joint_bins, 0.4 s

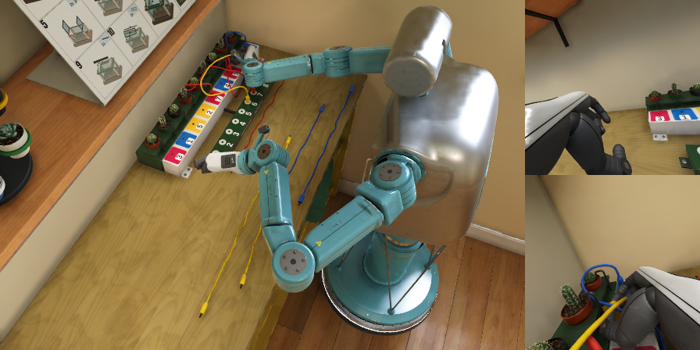R joints 75 10 -66 43 -10 -82 166, 765 -298 865, 85 -22 -48, -24 -97 0, 1, tips 18 34 106, 18 57 108, 6 43 72. L joints 80 65 -67 131 32 -81 103, 556 266 976, 41 -23 -88, -81 -53 -24, 27, tips 16 -18 106, 16 -76 108, 6 -44 74. Torso joints 224. Base. Camera 129 935 2035, 23 -54 -81, -92 -39 0

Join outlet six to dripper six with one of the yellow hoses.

127 152 137 174 156 116 74 2 127 122 132 127 133 132 128 128 126 128 128 128 128 128 128 128 73 128 128 128 128 128 128 128 128 128 128 128 128 128
